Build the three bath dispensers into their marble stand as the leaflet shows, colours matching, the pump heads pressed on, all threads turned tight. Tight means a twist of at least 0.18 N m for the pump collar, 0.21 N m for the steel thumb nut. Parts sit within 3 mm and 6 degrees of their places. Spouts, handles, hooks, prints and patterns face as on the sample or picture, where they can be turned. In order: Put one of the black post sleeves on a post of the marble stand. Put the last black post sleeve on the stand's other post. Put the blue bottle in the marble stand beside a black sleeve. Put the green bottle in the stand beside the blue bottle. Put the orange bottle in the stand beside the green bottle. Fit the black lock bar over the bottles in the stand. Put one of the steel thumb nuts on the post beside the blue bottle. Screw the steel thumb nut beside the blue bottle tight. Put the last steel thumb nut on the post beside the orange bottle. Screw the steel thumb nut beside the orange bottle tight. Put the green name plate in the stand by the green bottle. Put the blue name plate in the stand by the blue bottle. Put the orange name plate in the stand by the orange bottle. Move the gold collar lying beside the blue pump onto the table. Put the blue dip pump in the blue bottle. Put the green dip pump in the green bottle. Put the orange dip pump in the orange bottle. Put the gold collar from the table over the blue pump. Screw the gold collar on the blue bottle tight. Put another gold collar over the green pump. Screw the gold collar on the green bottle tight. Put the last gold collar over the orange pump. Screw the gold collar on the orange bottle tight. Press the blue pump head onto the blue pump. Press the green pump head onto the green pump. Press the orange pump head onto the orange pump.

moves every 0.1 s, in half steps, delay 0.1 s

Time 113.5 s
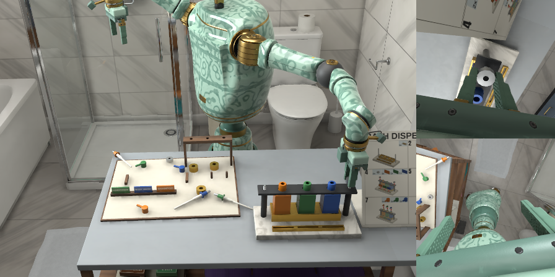C532 R407657696500600500452500588110e414614768 L601721542500600500508500400027e596663614

L500508503
L500508503
L500510500
L500510500
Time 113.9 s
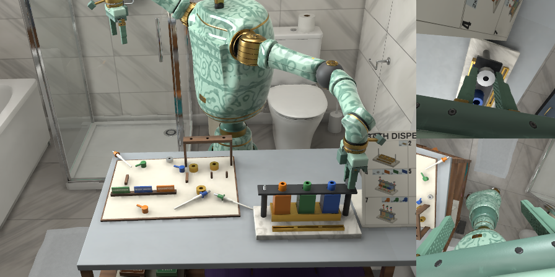C532 R407657696500600500452500588110e414614768 L601723542500600500508500400027e596664614

L500508500
L500506500
L500508500
L501500498500500500504
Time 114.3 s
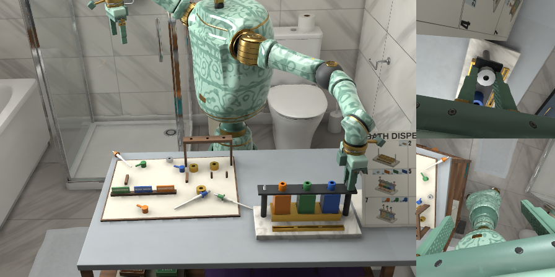C532 R407657697500600500452500588110e414614768 L601724542500600500508500400026e596665614

L500500500
hold
hold
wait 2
L500500500500508500500
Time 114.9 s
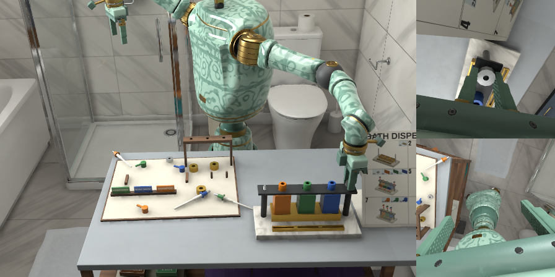C532 R407657696500600500452500588110e414614768 L601724542500600500508500400025e596664614

L500500500502548501500
L502500501502592501500
L502500501500614500500e502488501
L502500501500616500500
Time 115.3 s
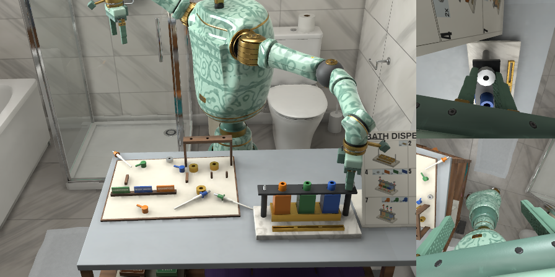C532 R407657697500600500452500588110e414614768 L601725542500600500464500407025e596663614

L501500498500616500500
L501500498500618500500e498490499
L501500498499618502500
L501500496499618502500
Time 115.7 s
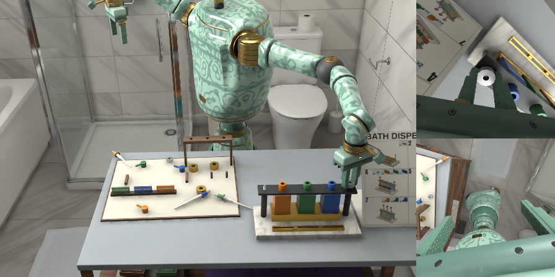C532 R407657697500600500452500588110e414614768 L601725543500600500406500465025e596660614

L501500496499618502500e498492496
L501500496500616503500
L498500496500618503500
L498500496499618502500e498496496
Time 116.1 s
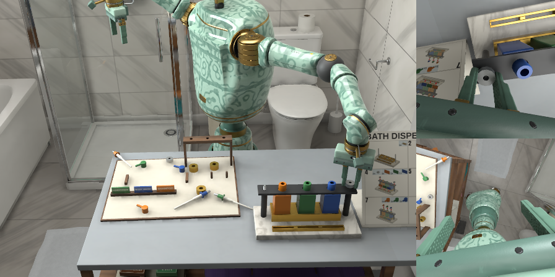C532 R407657697500600500452500588110e414614768 L602725543500600501413500548025e596658614

L496500495499618502500
L496500495500618503500
L495500497500618503500e495496494
L495500497500616503500
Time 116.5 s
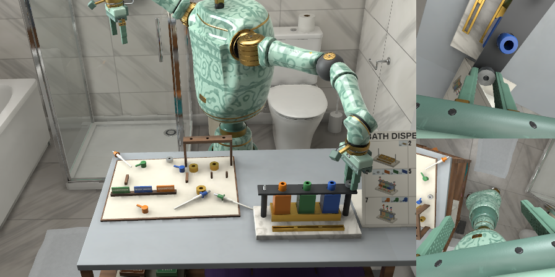C532 R407657697500600500452500588110e414614768 L602725542500600501480499598025e595656613

L495500497500616503500
L494500498502610501500e495500494
L494500498500570500500
L496500499499526502500
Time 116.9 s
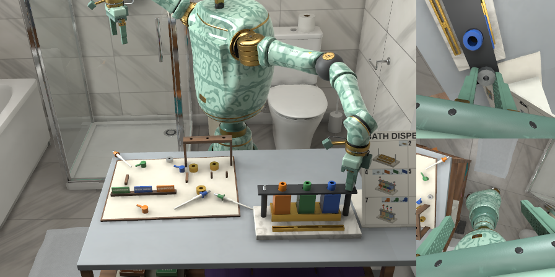C532 R407657696500600500452500588110e414614768 L602725542500600501556499583025e595655612

hold
hold
L496500502502454501510
L495500504502406501500
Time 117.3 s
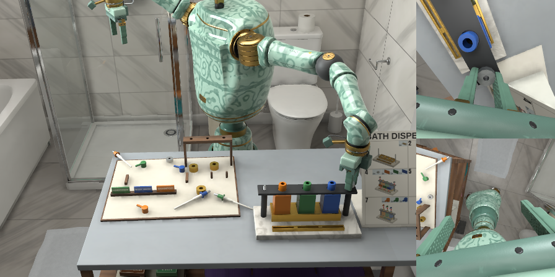C532 R407657696500600500452500588110e414614768 L602725542500600501558499581025e595656612

L495500504500386500500
L492500504500384500500e505506506
L492500504500384500500e507514507
L493498503500384500500e505512506
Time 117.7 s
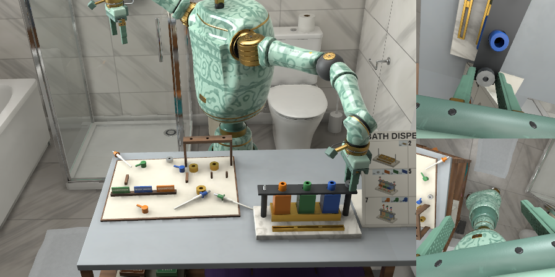C532 R407657696500600500452500588110e414614768 L601725542499600501481499598035e595656613

L499498502500386500500
L499500502500388500500
L497500500500386500500e503512502
L497498500501388498500
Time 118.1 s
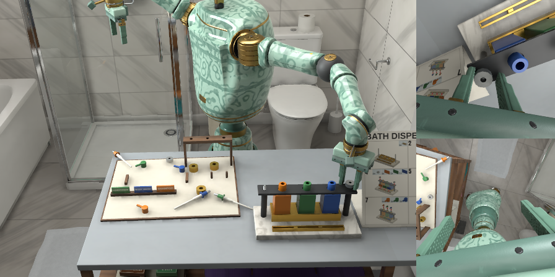C532 R407657696500600500453500588110e414614768 L601725542499600500420499560035e596658614

L497498500501386498500
L497498500500386500500e502512501
L497498500500386500500
L500498500502388501500
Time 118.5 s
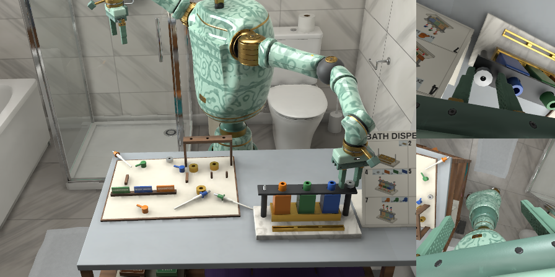C532 R407657696500600500452500588110e414614768 L600725542499600500404499471035e596660614

L500498500502388501500
L501500498501386498500e498516499
L503500500501388498500
L502498501501388498500
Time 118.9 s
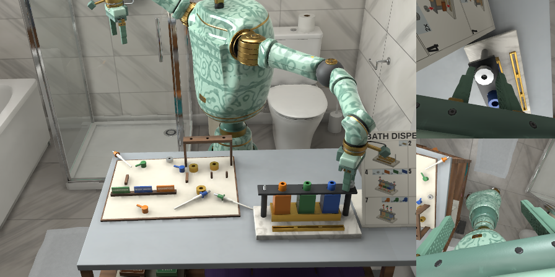C532 R407657696500600500452500588110e414614768 L600725542499600500456500410035e596662614

L502498501501388498500
L499500502500402500486e502514501
L500500500500478500500
L500500503500562500500
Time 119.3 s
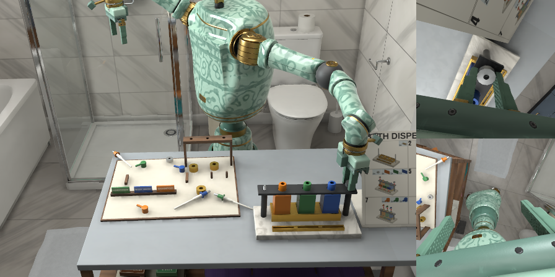C532 R407657696500600500452500588110e414614768 L600724542499600500525500403027e596664614

L500500503500606500500e500492500
L500500500500616500493
L501500498499616502500
L500500497499616502504
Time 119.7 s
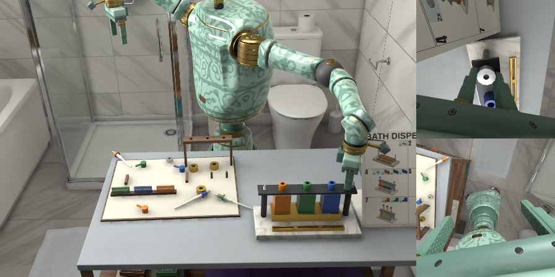C532 R407657697500600500452500588110e414614768 L601725542500600501454500411027e596663614

L501500496499616502500e498494496
L499500494499618502500
L497500493497616500500
L495500497497616500504
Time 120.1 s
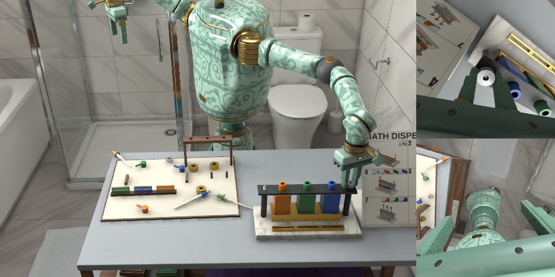C532 R408657696500600500452500588110e414614768 L601725543499600501407500465026e596660613

L493500495499618502500e498496499
L493500495499616502500
L492500497498618503500
L491500496499616504500
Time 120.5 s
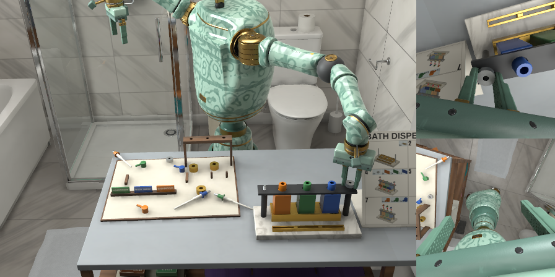C532 R408657697500600500452500588110e414614768 L602725542500600501416500555025e596658613

L491500496500618503500e495496497
L490498497500618503500e497498498
L490498497500616503500e497496498
L488498499500616503500e497492498
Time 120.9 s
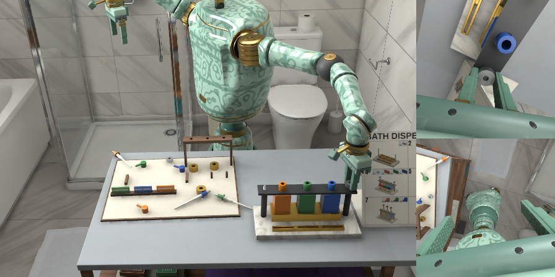C532 R408657696500600500452500588110e414614768 L602725542500600501485500599025e596657613

L488498499500616503500e497494498
L488498499500608503500e498498496
L489498502500570503500e500500497
L489498502e498496499
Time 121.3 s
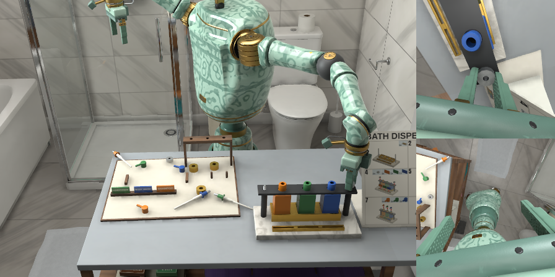C532 R408657696500600500452500588110e414614768 L602725542501600500559500581025e596655613

Le498496496
hold
L499498502500500500500
hold
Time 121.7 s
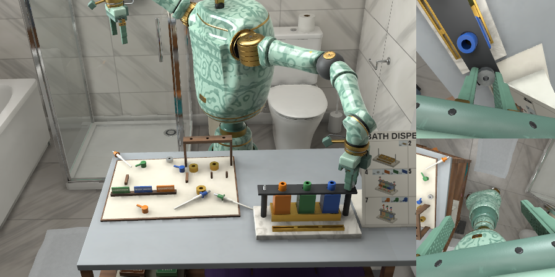C532 R408657696500600500452500588110e414614768 L602725542501600500563500578025e595655613

hold
hold
L502498501
hold
hold
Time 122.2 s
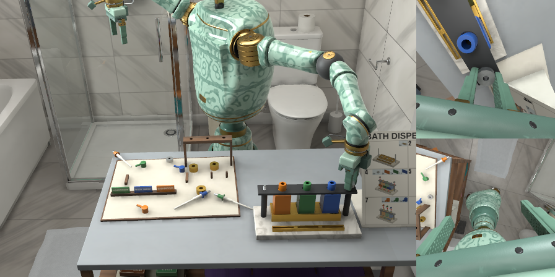C532 R407657696500600500453500588110e414614768 L602725542500600500563500578025e595655613

hold
L499498502500494500510
L496498502500456503500
L492500501502414504500
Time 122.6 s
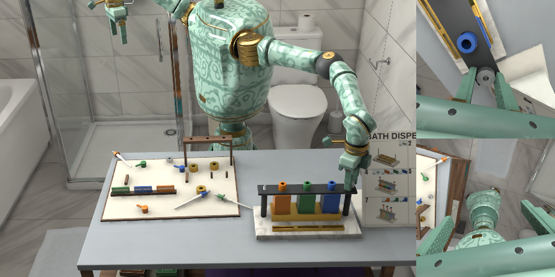C532 R407657696500600500453500588110e414614768 L602725542501600500561500579035e595655613

L492500501503392502500e499508502
L494500501502386501500
L500498500500386500500
L502498501501388498500e502506501
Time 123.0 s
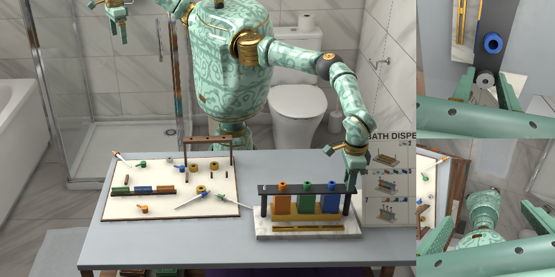C532 R407657696500600500452500588110e414614768 L600725542498600501494499600035e595656613

L500500500501388498500
L500500500501388498500
L500500500501388498500e502510504
L502498501501386498500
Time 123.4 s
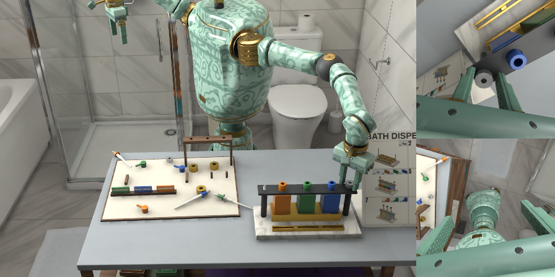C532 R407657696500600500452500588110e414614768 L601725542499600501423498564035e595657613

L500500500503386500500
L500500500501388498500e500508503
L499500502501388498500
L500498503500388500500e505512506
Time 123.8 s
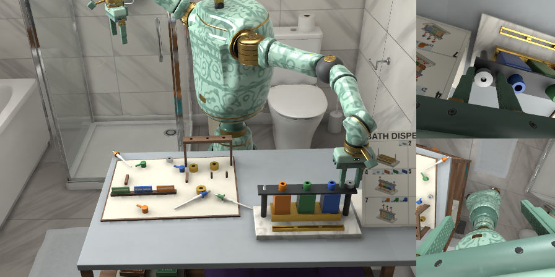C532 R407657696500600500452500588110e414614768 L601725542499600501401499486035e596659613

L502498501501386498500
L500500500503388500500
L500500500503388500500e498514499
L500500500501386498500
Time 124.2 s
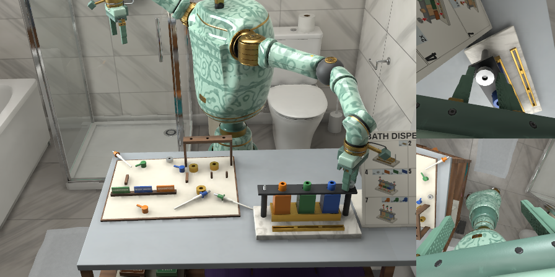C532 R407657696500600500452500588110e414614768 L601725542499600501444500417035e596661613

L499500502501386498500
L499498502501404498486
L500498500500480500500e500504500
L500498500499562502500
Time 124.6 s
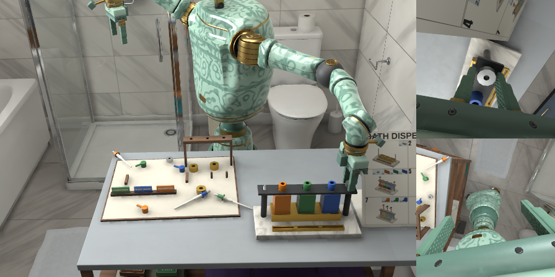C532 R407657696500600500452500588110e414614768 L601725542499600501519501402025e596663614

L500498500499606502500
L500498500499616502494e498490499
L501498498497616500500
L500498497497616500500
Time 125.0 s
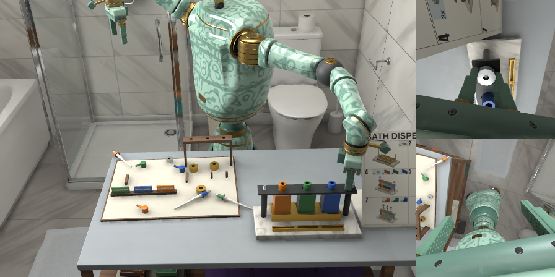C532 R407657697500600500452500588110e414614768 L601725542499600501460501408025e596661613

L501498496496614502500e500490500
L499498494496618502500
L497498493496618502500e500496497
L497498493496616502500
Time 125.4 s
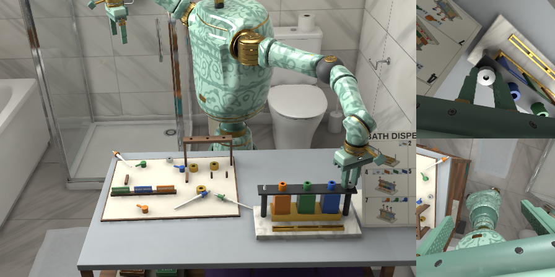C532 R407657697500600500452500588110e414614768 L601725543499600502405500468025e596659613

L495498494498616503500
L495498494497618505500e498492499
L493498493497616505500e498496499
L492498494498616503500e498496499
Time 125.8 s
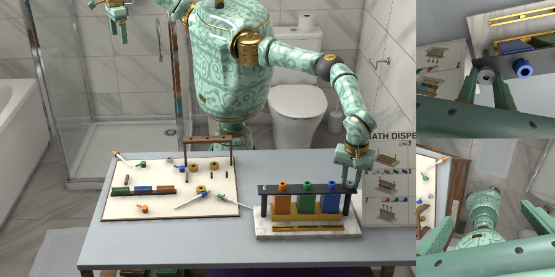C532 R408657697500600500452500588110e414614768 L602725543500600501413499549025e596657613

L489498495498616503500e498494499
L489498495499616504500e496494499
L488498496499618504500e496496495
L487498498499616504500e498498499
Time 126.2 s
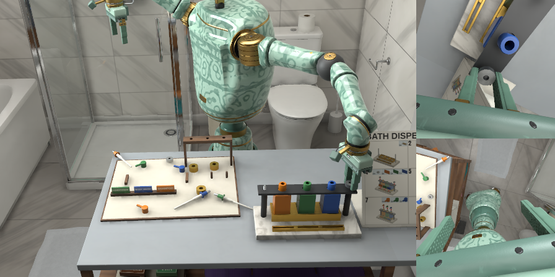C532 R408657696500600500452500588110e414614768 L602725542500600501479499598025e595656613

L488498499499614504500e498496499
L487498501499608504500e500498500
L487498501499570504500
hold
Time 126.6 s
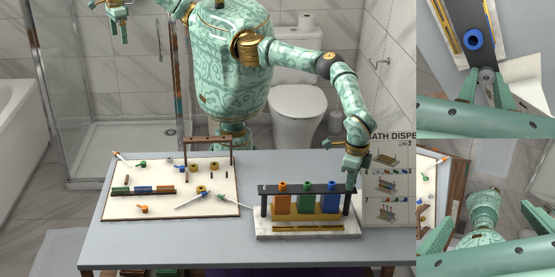C532 R408657696500600500453500588110e414614768 L602725542500600500557500582025e595655613

L488498504502506504500
hold
hold
L499498502500500500500
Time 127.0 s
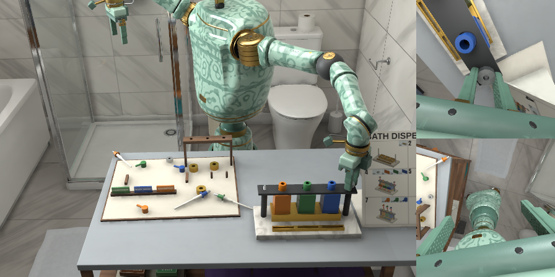C532 R408657696500600500452500588110e414614768 L602725542500600500566500575025e595655612

hold
hold
hold
L500498500
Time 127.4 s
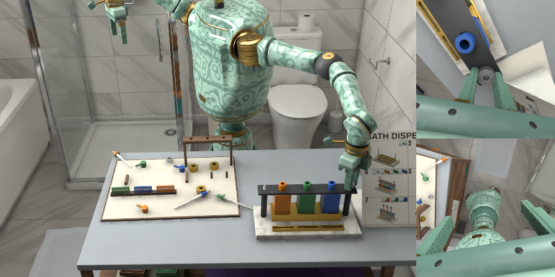C532 R407657696500600500453500588110e414614768 L602725542500600500566500575025e595655612

hold
hold
hold
L499498502500492500510
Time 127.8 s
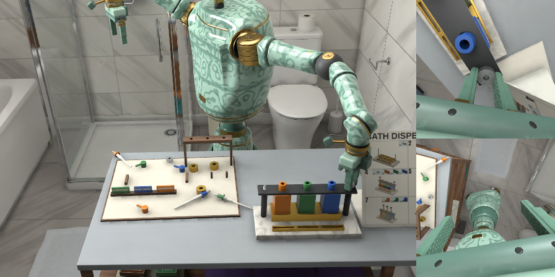C532 R407657696500600500453500588110e414614768 L602725542500600500566500575025e595655612

L493498503500454503500
L490498503500410503500
L493500503502390501500e503510502
L497500500502386501500
